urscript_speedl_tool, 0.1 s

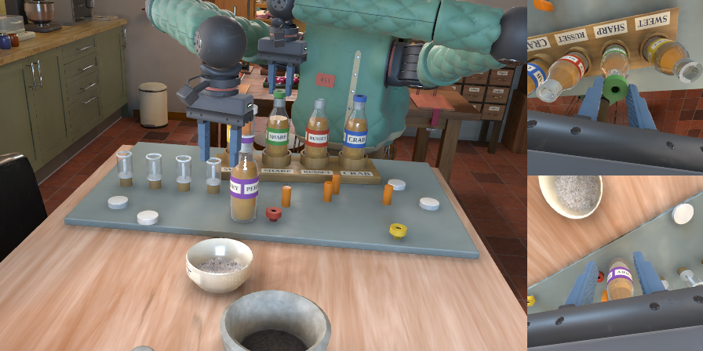R -67 340 864, 0 100 0, -93 0 37, 49. L 54 295 1216, 0 100 0, -93 0 37, 31. Base. Camera 1449, 2 40 92, 100 -4 0

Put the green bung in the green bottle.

speedl(in_tool([0.000, 0.000, 0.000, 0.00, 0.00, 0.00]), a=5) # right
rq_move(144) # right
speedl(in_tool([0.001, 0.001, -0.005, -0.02, 0.01, 0.04]), a=5) # left
rq_move(201) # left
set_base([0.000, 0.000, 0.00])
